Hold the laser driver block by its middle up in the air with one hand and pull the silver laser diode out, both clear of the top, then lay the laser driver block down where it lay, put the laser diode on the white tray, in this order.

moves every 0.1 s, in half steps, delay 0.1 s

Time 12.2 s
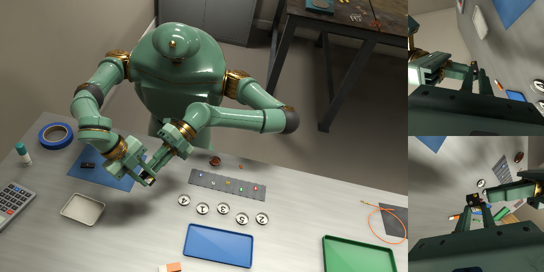C547 R479694383559581493561462570024e424678450 L480691392439538430559581493013e584678439

L494500497
hold
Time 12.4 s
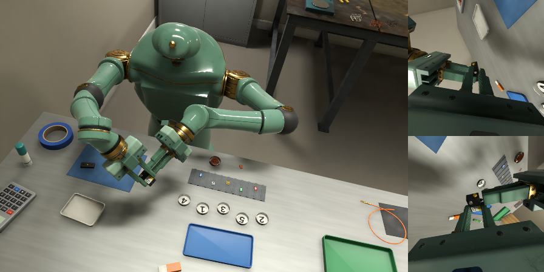C547 R479694383559581493561462570024e424678450 L479691390439538430559581493013e583677439

hold
L501498501499500499487
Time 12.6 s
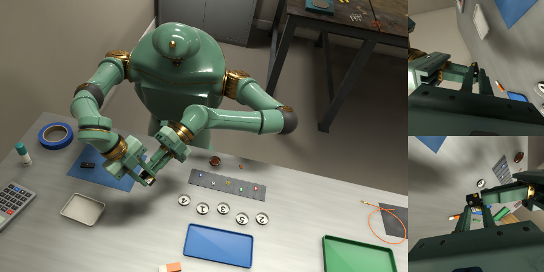C547 R479694383559581493560462570024e424678450 L479692390439538430559581493013e583677439

hold
hold
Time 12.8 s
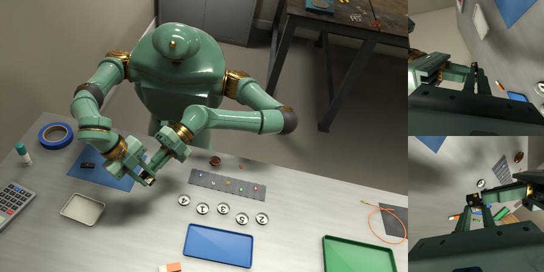C547 R479694383559581493561462570024e424678450 L479692390440538430559580493002e583677439

R501498501501500501500
hold
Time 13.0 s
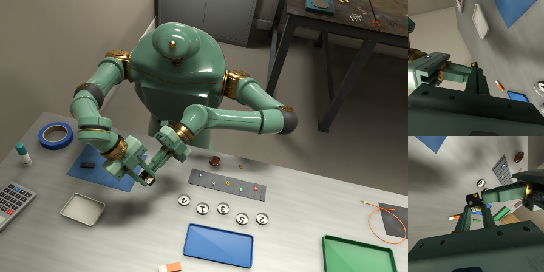C547 R479694383559581493561462570024e424678450 L479692390440538430559580493002e583677439

L502498504
L502496507
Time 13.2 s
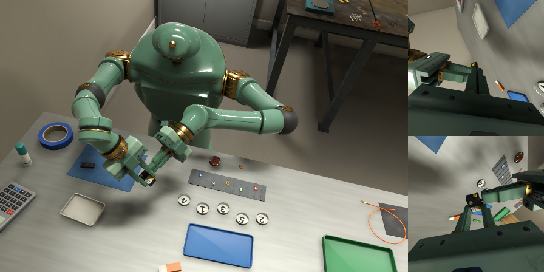C547 R479694383558581493561462570024e426678450 L479691390440538430559580493002e583677439

L505494510
L507492513
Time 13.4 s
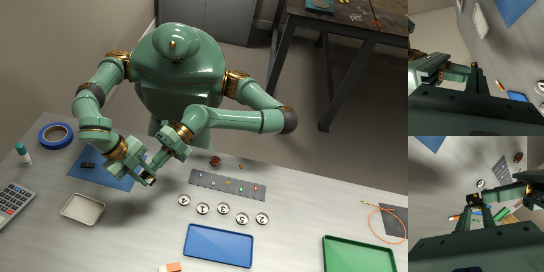C547 R479694383558581494560462570024e426678450 L480691390440538430559580493002e583677439

L513490518
L516488524
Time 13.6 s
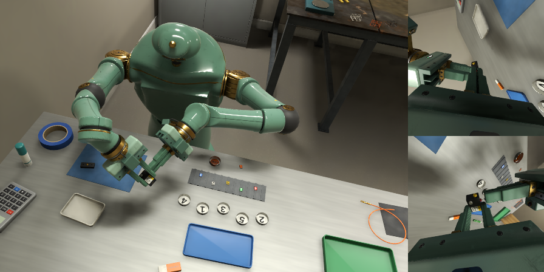C547 R479694383558581493561462570024e426678450 L481691392440538430559580493002e584677439

L519486524
L518486522
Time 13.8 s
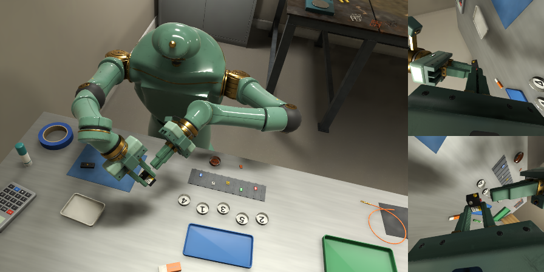C547 R479694383558581493561462570024e426678450 L483689394440538430559580492002e586676441

L512490514
L504496507
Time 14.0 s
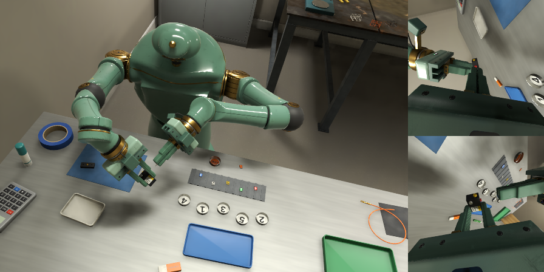C547 R479694383558581493561462570024e426678450 L484688396440538430559580492002e588676442

hold
hold
L501500501506498503500
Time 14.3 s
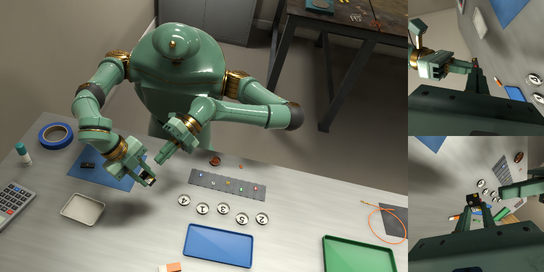C547 R479694383558581493561462570024e426678450 L485688396440538430559580493002e589675442

R500500503 L506502500511496505500
R500504503496494502500 L508502500517494508500
